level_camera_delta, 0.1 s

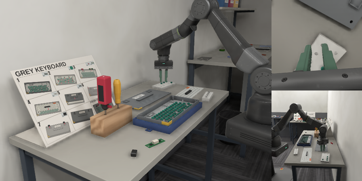R 164 388 1533, 0 100 -1, -100 0 7, 20. Base. Camera 448, -1 28 96, 100 2 0

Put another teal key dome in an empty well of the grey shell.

R497508551501500500500 B500500500
